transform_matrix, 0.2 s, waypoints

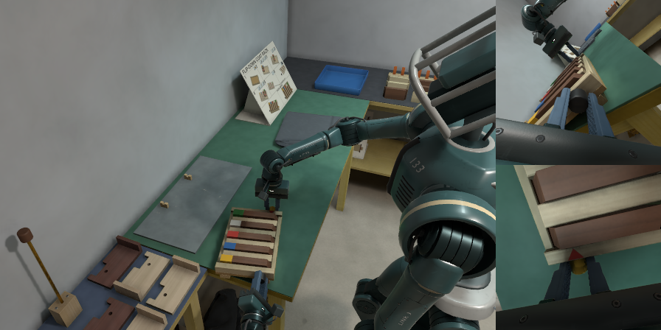R 511 -124 45, -1 1 -100, 98 19 -1, 24. L 456 160 39, 19 -98 0, -49 -9 -87, 25. Base. Camera 219 814 989, 30 -74 -60, -94 -35 -3
right matrix: -0.186 0.982 -0.011 0.511 0.983 0.186 0.005 -0.124 0.007 -0.009 -1.000 0.045; gripper: 0.024
left matrix: -0.850 -0.491 0.192 0.456 -0.167 -0.093 -0.981 0.160 0.500 -0.866 -0.003 0.039; gripper: 0.025
base: 0.000 0.000 0.000

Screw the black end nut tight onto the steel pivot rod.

right matrix: -0.178 0.984 -0.012 0.511 0.984 0.178 0.009 -0.124 0.011 -0.010 -1.000 0.045; gripper: 0.000
left matrix: -0.852 -0.488 0.192 0.456 -0.168 -0.094 -0.981 0.160 0.496 -0.868 -0.002 0.038; gripper: 0.000
